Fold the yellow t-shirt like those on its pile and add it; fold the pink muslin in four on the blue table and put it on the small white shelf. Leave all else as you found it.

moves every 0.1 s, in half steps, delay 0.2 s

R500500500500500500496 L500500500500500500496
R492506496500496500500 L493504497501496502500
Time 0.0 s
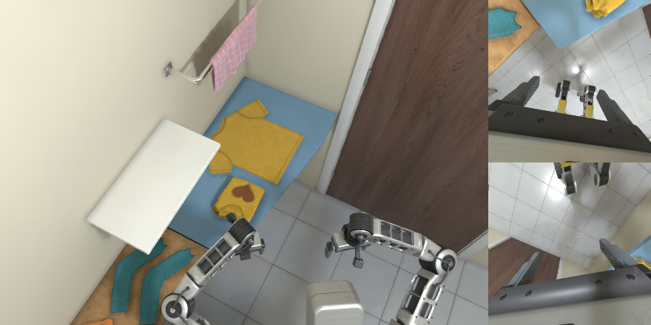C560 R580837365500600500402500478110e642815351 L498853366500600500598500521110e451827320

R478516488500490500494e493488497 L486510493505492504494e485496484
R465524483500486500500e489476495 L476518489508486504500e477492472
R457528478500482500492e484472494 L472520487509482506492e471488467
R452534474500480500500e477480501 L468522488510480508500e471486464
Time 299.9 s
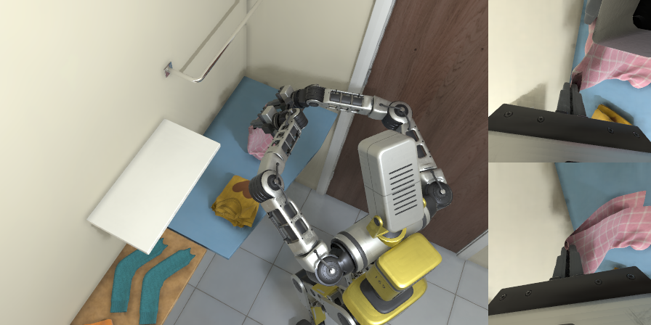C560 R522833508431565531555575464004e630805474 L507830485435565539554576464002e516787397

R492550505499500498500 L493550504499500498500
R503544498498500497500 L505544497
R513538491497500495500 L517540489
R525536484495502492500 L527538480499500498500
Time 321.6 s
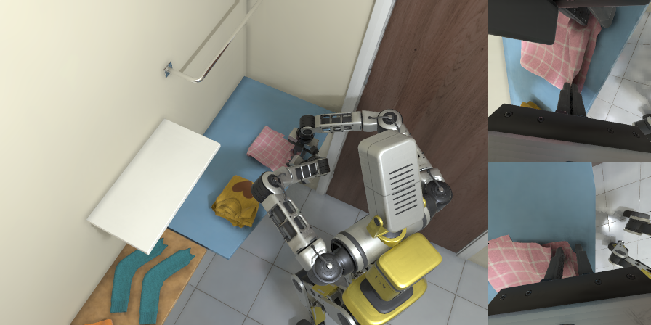C560 R556889487496600502584505447023e628816475 L539885464449579534565562456002e517808406

hold
R500506500497500499494
R498506501
R495506503500502500494
R493506504
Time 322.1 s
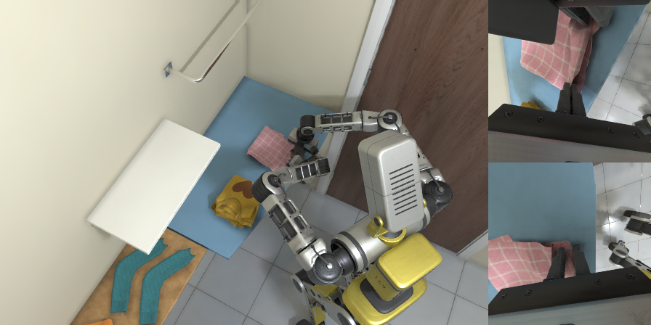C560 R556889487495600501584505447017e628816475 L539885464449579534565562456002e517808406

R495506503500500500497
R497506502
R497506502
hold
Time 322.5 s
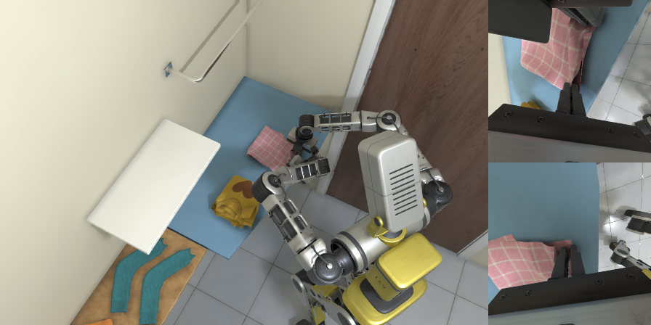C560 R555889487495600502584505446007e627817475 L540885464449579534565562456002e517808406

hold
hold
R500506500500500500497
R498506501
R498506501500500500505
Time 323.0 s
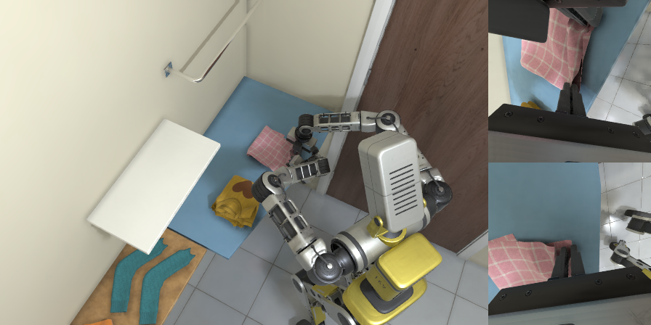C560 R555889488495600502584505446007e626817474 L540885464449579534565562456002e517808406

hold
hold
R501506502500500500495
hold
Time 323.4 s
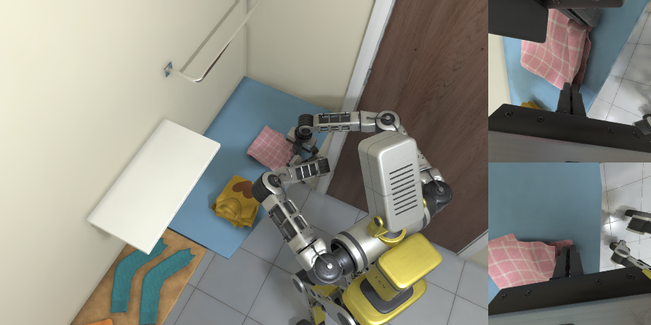C560 R554889488495600502584505446004e626817474 L540885464449579534565562456002e517808406

hold
hold
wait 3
R500498500501500502500
R500488500502500503500
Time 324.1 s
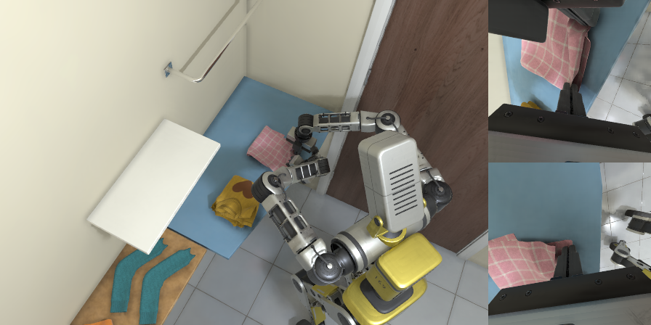C560 R554889488495600502584505446002e626817474 L539885464449579534565562456002e517808406

R498478501504500507500
R497474502507500510500
R495474503508500512500
R495476503508500512500
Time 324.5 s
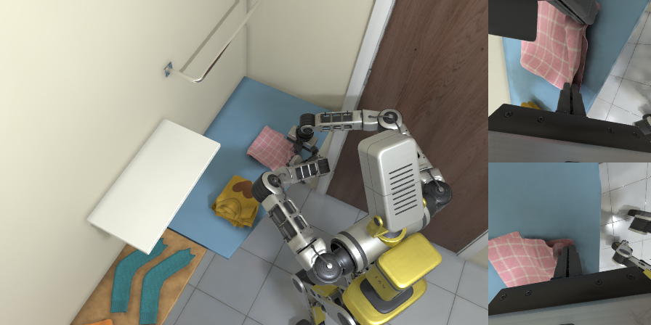C560 R554886488493600504584508447002e628816475 L539885464449579534565562456002e517808406

R497484502
R498494501502500503500
hold
hold
